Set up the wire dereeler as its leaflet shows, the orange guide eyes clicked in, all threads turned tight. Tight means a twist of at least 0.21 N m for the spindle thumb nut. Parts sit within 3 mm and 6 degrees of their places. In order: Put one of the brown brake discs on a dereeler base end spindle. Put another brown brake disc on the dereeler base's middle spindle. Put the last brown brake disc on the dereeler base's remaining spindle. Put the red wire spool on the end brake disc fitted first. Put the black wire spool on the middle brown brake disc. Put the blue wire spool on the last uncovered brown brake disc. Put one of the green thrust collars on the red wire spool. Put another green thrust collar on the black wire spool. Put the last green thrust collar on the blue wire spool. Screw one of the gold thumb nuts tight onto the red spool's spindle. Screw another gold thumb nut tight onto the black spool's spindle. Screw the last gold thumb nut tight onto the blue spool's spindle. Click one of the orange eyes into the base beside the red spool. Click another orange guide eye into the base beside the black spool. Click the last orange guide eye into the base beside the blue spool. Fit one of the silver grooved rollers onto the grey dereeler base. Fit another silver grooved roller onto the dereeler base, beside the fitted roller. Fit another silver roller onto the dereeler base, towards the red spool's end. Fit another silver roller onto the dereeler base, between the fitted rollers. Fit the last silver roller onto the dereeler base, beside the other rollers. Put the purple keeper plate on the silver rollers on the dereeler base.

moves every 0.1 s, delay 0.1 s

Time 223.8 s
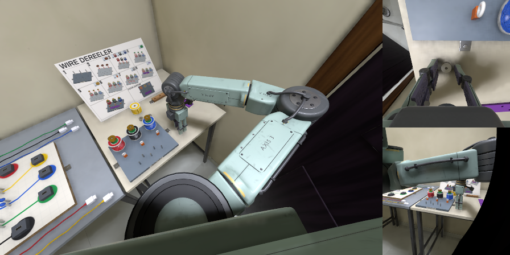C554 R486634349500600500432500573037e566561309 E490554

hold
hold
R500500500
hold
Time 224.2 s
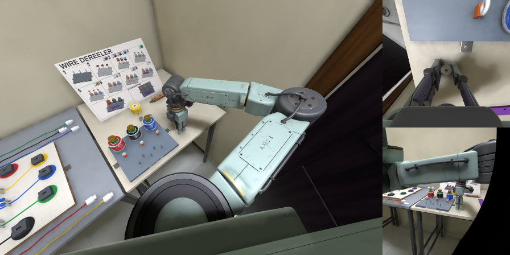C554 R486635349500600500432500573022e566562309 E490554

hold
hold
hold
R500499500
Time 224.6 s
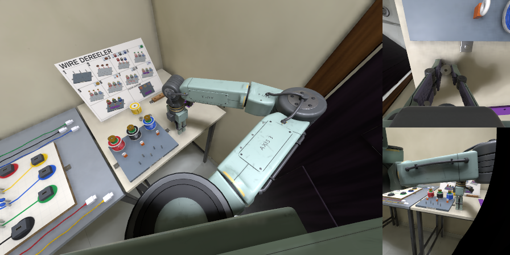C554 R486635349500600500432500573021e566562309 E490554

R500491500
R498482498
R490477489
R479478479
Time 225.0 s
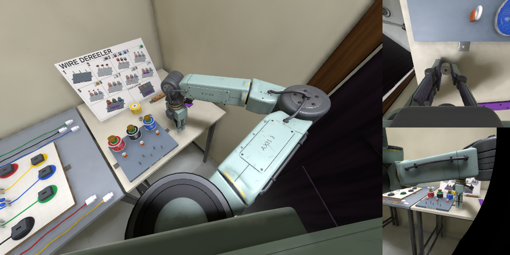C554 R486630348500600500432500573021e566560309 E490554

R469481470
R463484463
R461488460
R461492460
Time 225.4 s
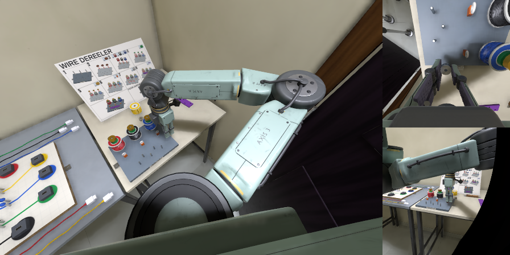C554 R472622334500600501432500573021e560553313 E490554

R460495460e469492523
R461498461e464494524
R466503465e464495522
R473507472
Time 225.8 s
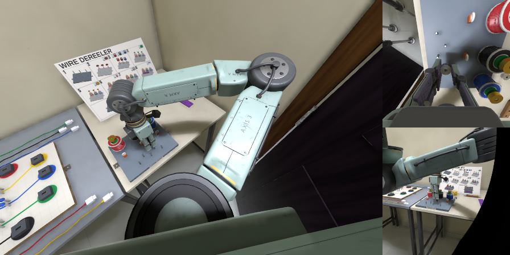C554 R455620317500600500432500573021e546549322 E490554

R483510483
R493510493
R498506498
hold
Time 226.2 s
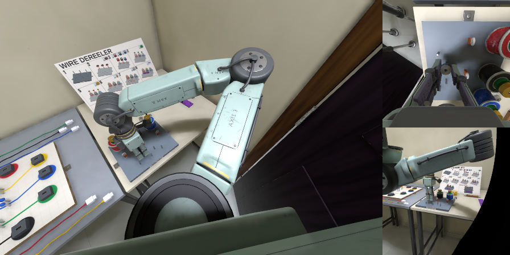C554 R449624311500600500432500573021e537548328 E490554

R500500500
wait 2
R500501501
hold
R500502501
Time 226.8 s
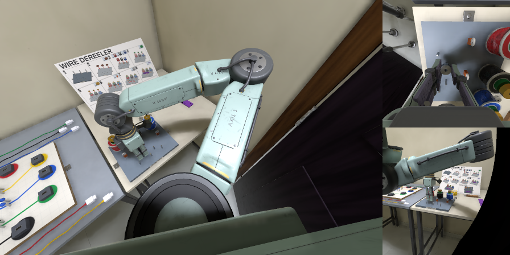C554 R449625311500600500432500573021e537549328 E490554

R500504500
R500505500
R500505500
R500505500
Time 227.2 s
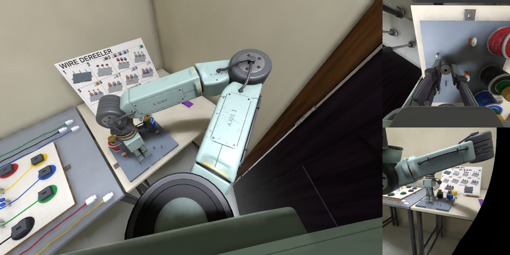C554 R449627311500600500432500573021e536549328 E490554

R500505500
R500505500
R500505500
R500505500
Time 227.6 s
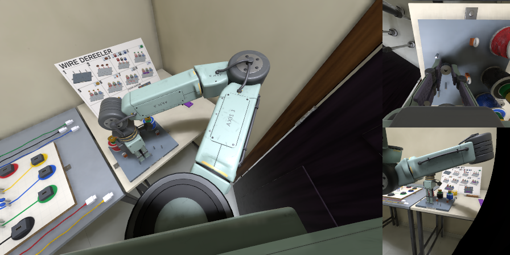C554 R449629311500600500432500573021e536550329 E490554

R500504500
R500504500
R500505500
R500504500500500500511
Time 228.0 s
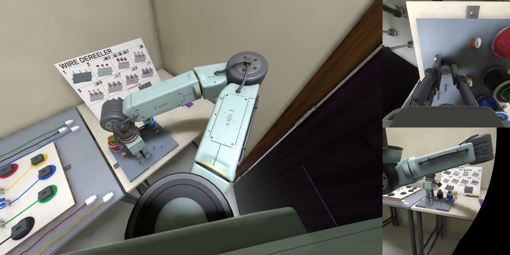C554 R449631311500600500432500573021e536551329 E490554

hold
hold
hold
hold
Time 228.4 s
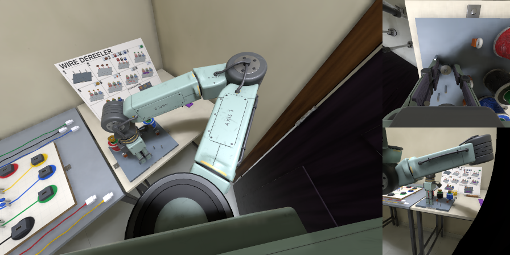C554 R449632311500600500432500573033e535551329 E490554

hold
R500487500
R499472501
R490461505
R479457511500500500505e483485501
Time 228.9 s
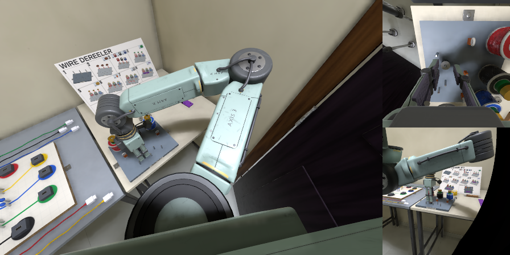C554 R448624312500600500432500573032e536549328 E490554

R465460518e469486507
R453466524e456493513
R447475527e448509519
R444483528e445511517
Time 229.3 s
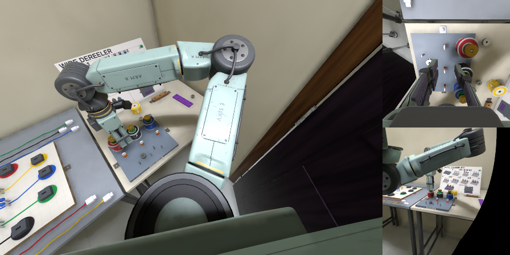C554 R432607320500600500432500573038e524543331 E490554

R443494529e444507512
R444505528e446508508
R454523523
R469539516
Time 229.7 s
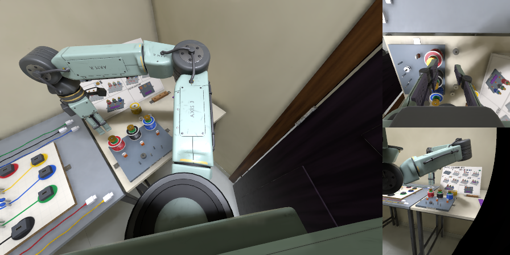C554 R408606332500600499432501573037e501547336 E490554

R483547509
R493549503e493518504
R499538501e498510502
R501522500
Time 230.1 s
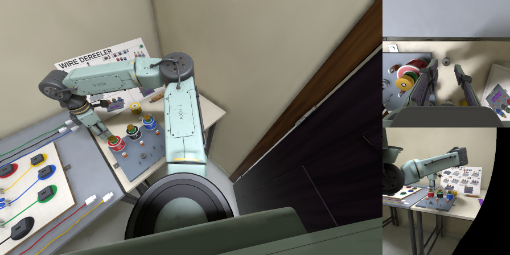C554 R402625335500600500432501573037e492555338 E490554

R501509500
hold
R500501500
hold
hold
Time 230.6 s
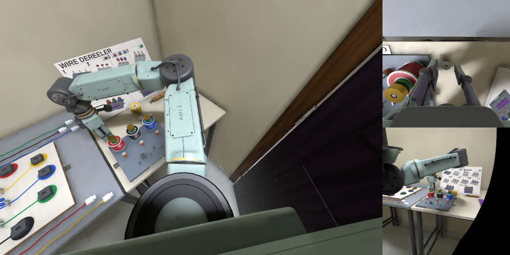C554 R402629335500600500432500573037e492557339 E490554

R500509500
R500517500
R500515500
R500508500500500500476
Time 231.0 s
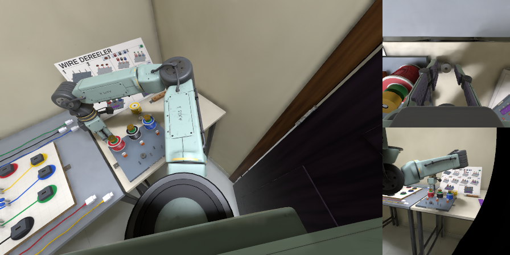C554 R402633335500600500432500573037e492559339 E490554

hold
R500501500
hold
hold
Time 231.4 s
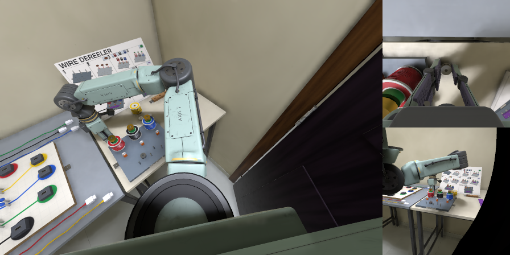C554 R402635335500600500432500573022e492560339 E490554

hold
hold
hold
R500498500
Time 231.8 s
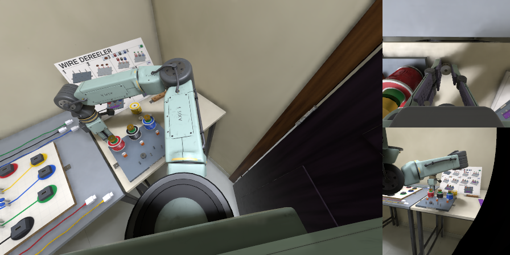C554 R402635335500600500432500573021e492560339 E490554

R500486500
R501472500
R504455499
R509444498
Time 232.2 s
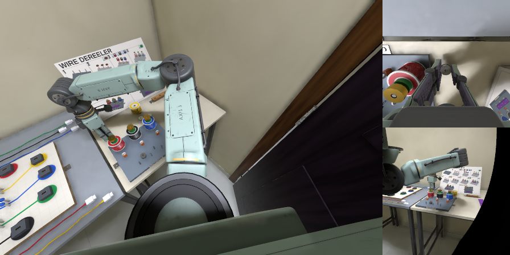C554 R403626335500600500432500573021e492557339 E490554

R523447494
R539456490e538479493
R552475487
R559492486
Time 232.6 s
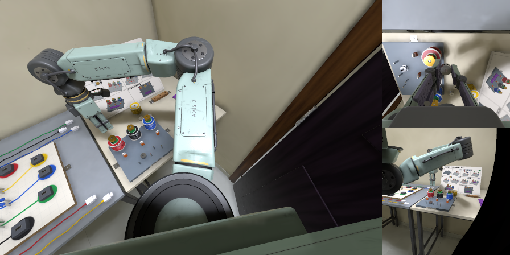C554 R415606332499600501432499573021e503546336 E490554

R562506485
R562514484
R559522484e557514483
R556528485
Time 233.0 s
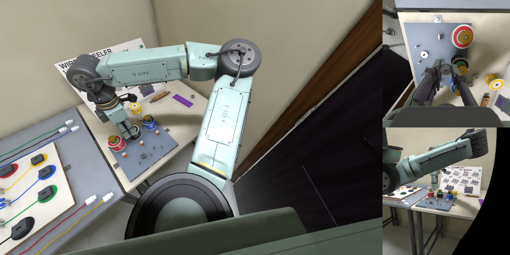C554 R441609325499600501432499573021e528544330 E490554

R545530489
R534530491
R518524495
R506517498
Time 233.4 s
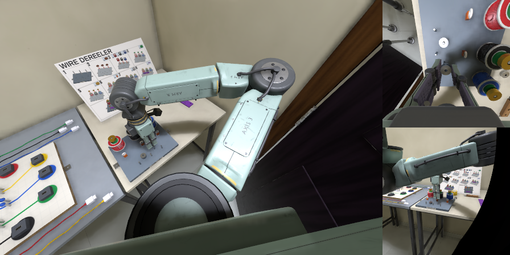C554 R459621321500600500432500573021e548552322 E490554

R501509499
R500503500
hold
hold
hold
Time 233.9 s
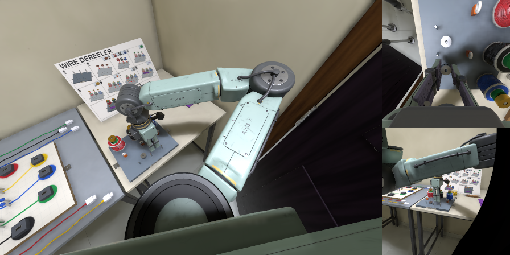C554 R459625321500600500432500573021e549553322 E490554

R500500500
R499501500
R499503500
R500504500
R500505500
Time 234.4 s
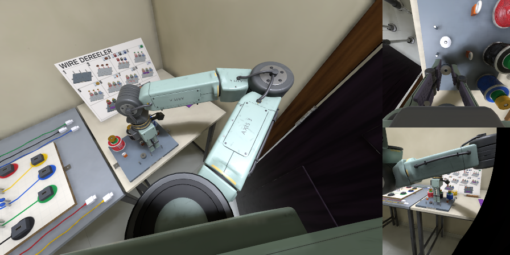C554 R459625321500600500432500573021e549554322 E490554

R500505500
R500505500
R500505500
R500504500
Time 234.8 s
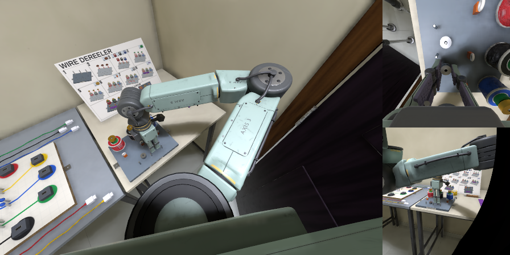C554 R459628321500600500432500573021e549555323 E490554

R500504500
R500505500
R500505500
R500505500
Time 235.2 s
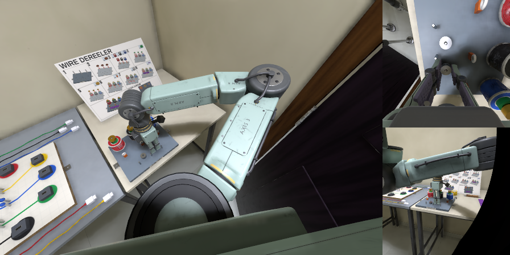C554 R459630321500600500432500573021e548555323 E490554

R500505500
R500504500500500500510
hold
hold
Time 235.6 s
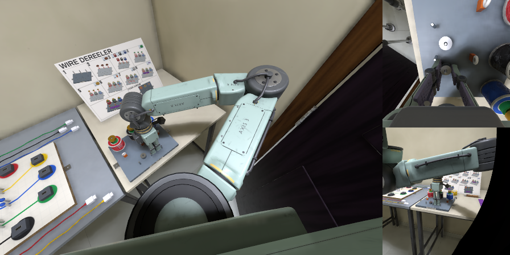C554 R459632321500600500432500573023e548556324 E490554

hold
hold
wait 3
R500488500
R500475501
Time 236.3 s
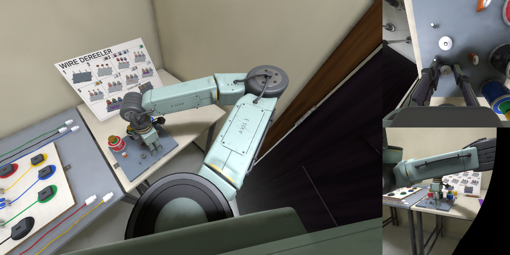C554 R459632321500600500432500573032e548556324 E490554

R499460504e502485494
R497453510500500500505e499484495
R493454524e492484499
R488463538e485490506
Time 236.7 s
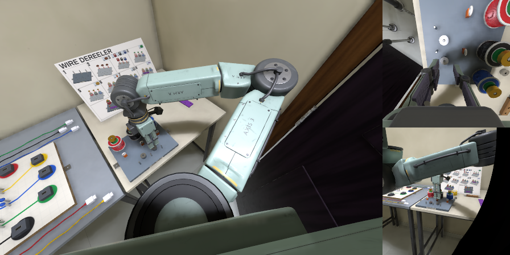C554 R458616323500600500432499573033e549550321 E490554

R484476548
R483486555
R483496557
R483503558
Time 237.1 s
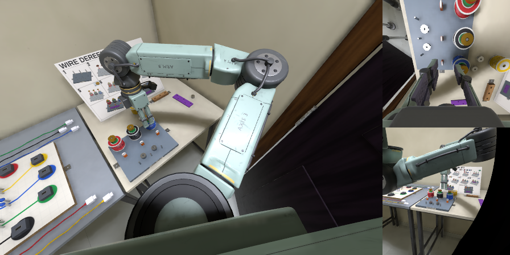C554 R452604342500600499432500573037e541548325 E490554

R483512555
R485520551
R488529539
R493537525
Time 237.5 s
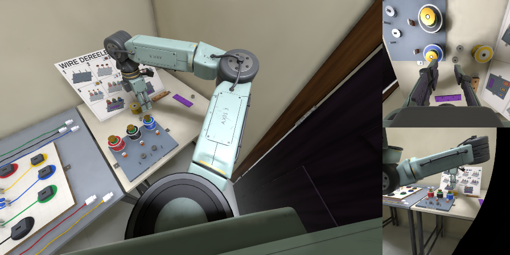C554 R445608365500600499432501573037e529551332 E490554

R496540512
R499538504501500500500e500523505
R500530500e502519503
R500519500e502510501
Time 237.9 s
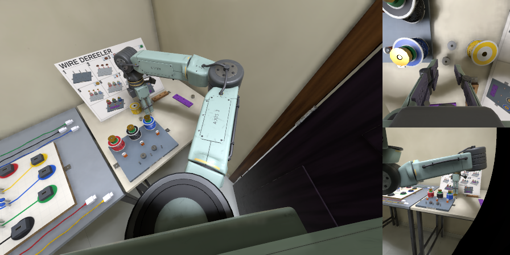C554 R443624372500600500432500573037e525560336 E490554

R500508500e501502500
hold
hold
hold
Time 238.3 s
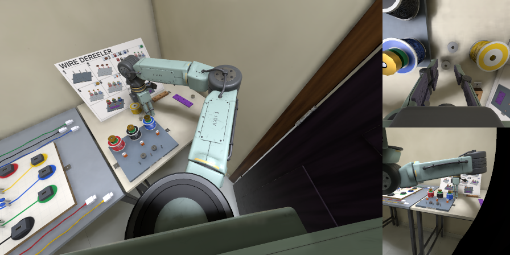C554 R443629372500600500432500573037e526563336 E490554

hold
R500509500
R500517499
R500516499
R500509500500500500476
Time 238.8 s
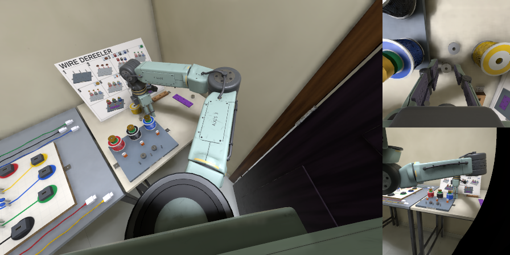C554 R443634372500600500432500573037e526564336 E490554

hold
hold
hold
hold
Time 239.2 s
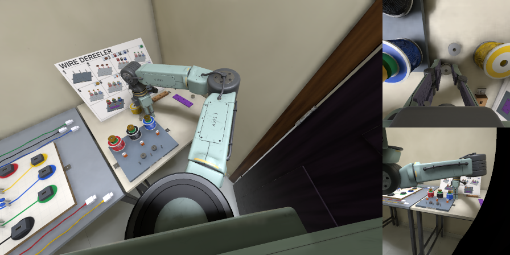C554 R443635372500600500432500573022e526565336 E490554

hold
hold
hold
R500498500
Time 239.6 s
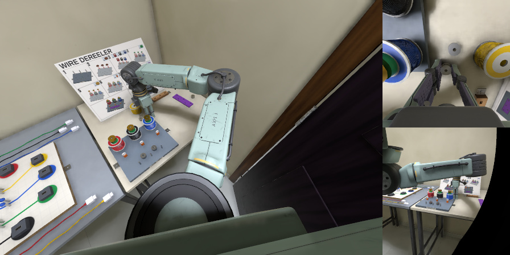C554 R443635372500600500432500573021e526565336 E490554

R500487500
R500473500
R500456499
R501445496
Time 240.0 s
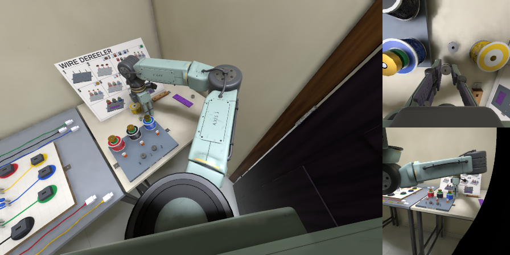C554 R443627372500600500432500573021e526562336 E490554

R501443484
R502452469
R502467453
R503485443e516489490
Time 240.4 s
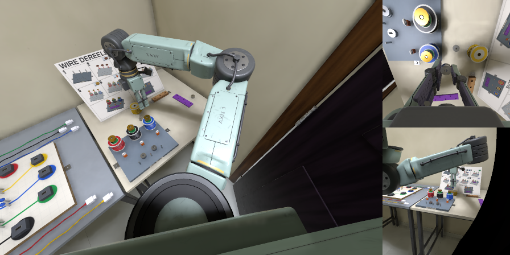C554 R444605363500600501432499573021e528550332 E490554

R503499437
R504508438
R504516438
R503521439
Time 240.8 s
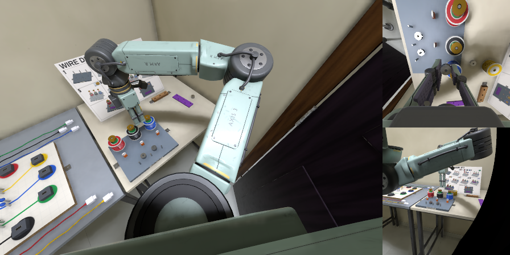C554 R445605336500600501432499573021e535546328 E490554

R503525442e501503500
R503528444e497505503
R502530451e493506506
R502528461e492507507
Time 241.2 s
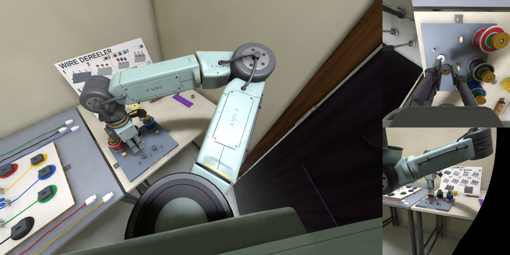C554 R447616312500600501432500573021e536546327 E490554

R501522475
R500516488
R500508496
hold
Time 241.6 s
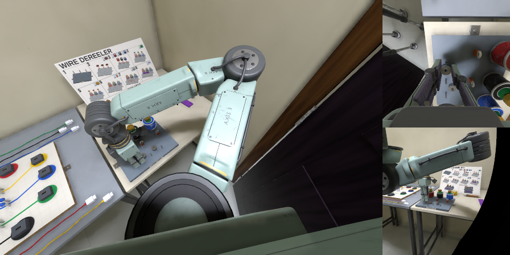C554 R447624303500600500432500573021e532548330 E490554

hold
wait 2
R500501500
R500503500
R500505500
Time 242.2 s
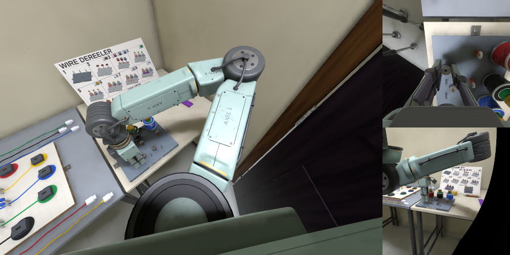C554 R447625303500600500432500573021e532548330 E490554

R500506500
R500506500
R500506500
R500505500
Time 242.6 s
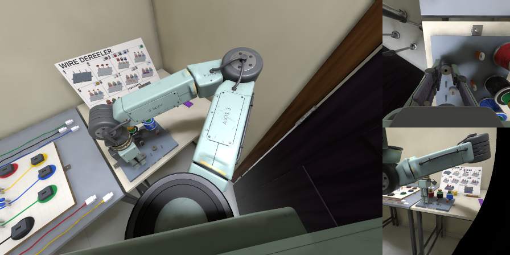C554 R447627303500600500432500573021e532549330 E490554

R500505500
R500505500
R500505500
R500505500
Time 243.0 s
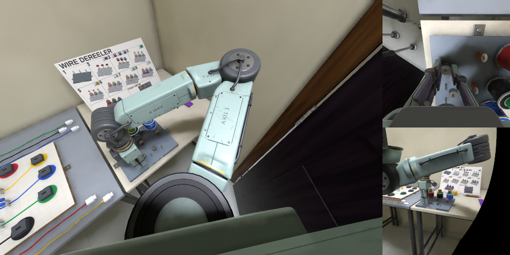C554 R447629303500600500432500573021e531550331 E490554

R500506500
R500504500500500500511
hold
hold
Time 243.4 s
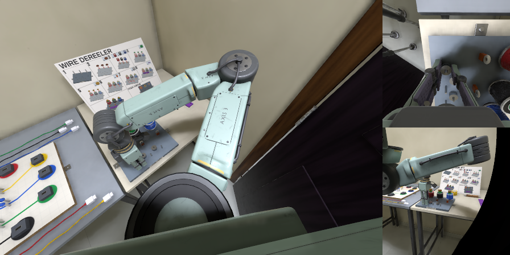C554 R447631303500600500432500573022e531551331 E490554

hold
hold
hold
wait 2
R500488500
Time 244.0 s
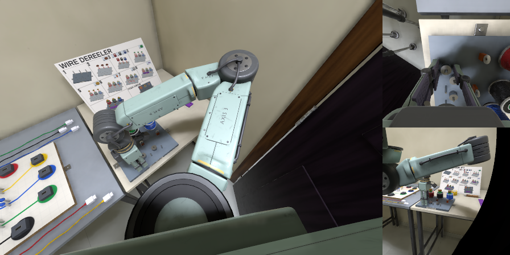C554 R447631303500600500432500573032e531551331 E490554

R500473502
R498459509
R496452519500501500505e507485491
R492455534500503500500e504490494
